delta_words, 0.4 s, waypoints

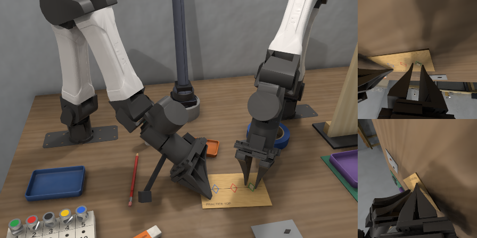R 60 534 477, 77 59 -26, -50 80 34, 0. L 162 530 509, -24 84 -49, 89 0 -45, 20. Camera 546, 0 57 82, 100 1 0

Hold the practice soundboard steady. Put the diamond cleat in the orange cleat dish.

R tipaway 0 L tipnear 1 close 3
